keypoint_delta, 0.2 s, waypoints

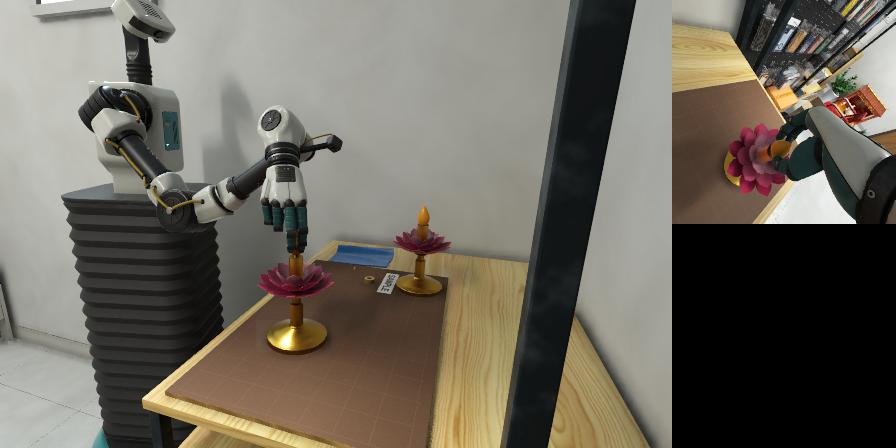R -71 205 638, 1 100 0, 17 0 -99, 22, tips 14 28 124, 24 65 125, 6 65 125, -10 42 56, -22 42 51. Base. Camera 407, 0 26 97, 100 -1 0

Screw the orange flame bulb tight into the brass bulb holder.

R501500502508500483489500512t502509498i499495499m500496499r500500500l501499501 B500500500
